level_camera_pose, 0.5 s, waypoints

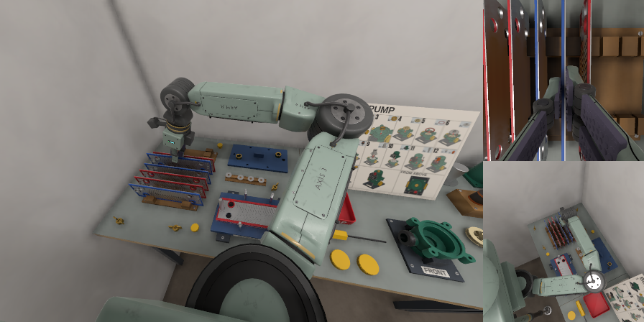R -233 415 397, -34 94 6, 17 0 99, 3. Base. Camera 519, 0 74 67, 100 0 0
R442604349466594506517500599003 B500500500

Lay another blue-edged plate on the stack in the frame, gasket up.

R452584344463592489516518597000 B499500500
